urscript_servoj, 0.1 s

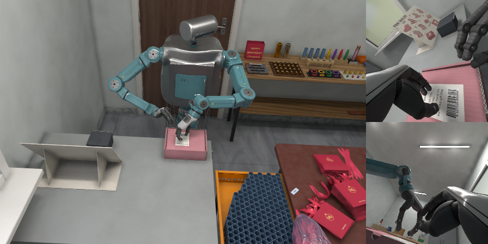R joints 42 55 -86 118 81 59 -29, 449 -101 902, 72 66 -22, 34 -6 94, 12, tips 16 33 125, 21 60 126, 5 60 125. L joints 83 19 -77 94 57 -64 28, 544 -30 882, 0 0 -100, -69 73 0, 30, tips 15 -24 124, 21 -70 125, 4 -69 126. Torso joints 234. Base. Camera 1804 -42 2041, -77 0 -64, -4 100 5
servoj([0.7316, 0.9567, -1.5062, 2.0654, 1.4185, 1.0270, -0.5044]) # right
rq_move(224) # right
set_thumb([0.016, 0.033, 0.125]) # right
set_index([0.021, 0.060, 0.126]) # right
set_middle([0.005, 0.060, 0.125]) # right
servoj([1.4526, 0.3300, -1.3483, 1.6352, 0.9959, -1.1195, 0.4883]) # left
rq_move(174) # left
set_thumb([0.015, -0.024, 0.124]) # left
set_index([0.021, -0.070, 0.125]) # left
set_middle([0.004, -0.069, 0.126]) # left
set_torso([0.234])
set_base([0.000, 0.000, 0.0000])

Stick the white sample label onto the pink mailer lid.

servoj([0.7298, 0.9561, -1.5057, 2.0611, 1.4145, 1.0302, -0.4998]) # right
rq_move(225) # right
set_thumb([0.015, 0.034, 0.124]) # right
servoj([1.4498, 0.3324, -1.3493, 1.6466, 0.9926, -1.1254, 0.4965]) # left
set_thumb([0.015, -0.025, 0.124]) # left
set_index([0.021, -0.069, 0.125]) # left
set_middle([0.004, -0.070, 0.126]) # left
set_base([0.000, 0.000, -0.0001])
